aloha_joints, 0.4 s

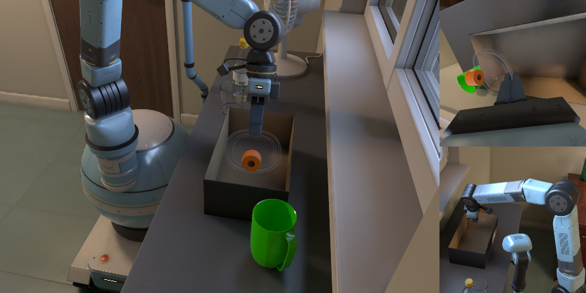R joints -51 12 22 103 -27 61 -9, 427 531 175, 34 2 -94, -94 -5 -34, 5. Camera 1160 586 693, -77 -15 -62, -20 98 1
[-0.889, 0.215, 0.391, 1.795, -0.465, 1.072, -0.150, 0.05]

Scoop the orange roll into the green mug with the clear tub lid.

[-0.808, 0.215, 0.415, 1.763, -0.398, 1.032, -0.449, 0.00]
